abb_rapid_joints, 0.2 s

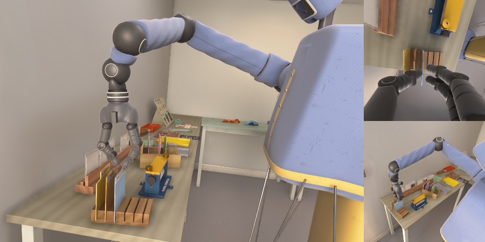R joints 111 -11 -109 89 -68 26 -5, 621 308 188, -9 -3 -100, -96 -27 9, 8, tips 0 -16 177, 15 14 178, -15 14 178. Torso joints 706. Camera 299 844 428, 25 -95 -17, -96 -27 9
MoveAbsJ [111.5,-10.9,-108.8,88.7,-68.2,26.5,-5.4], vmax, fine, tool0;
g_MoveTo 7.8;
Set_thumb [0.0,-16.3,176.8];
Set_index [15.2,13.8,177.8];
Set_middle [-15.2,14.2,178.0];
Set_torso [705.8];

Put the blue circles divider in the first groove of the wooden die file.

MoveAbsJ [111.5,-10.8,-108.8,88.8,-68.2,26.5,-5.4], vmax, fine, tool0;
Set_thumb [0.0,-16.9,176.4];
Set_index [15.2,13.9,177.8];
Set_middle [-15.2,13.5,178.1];
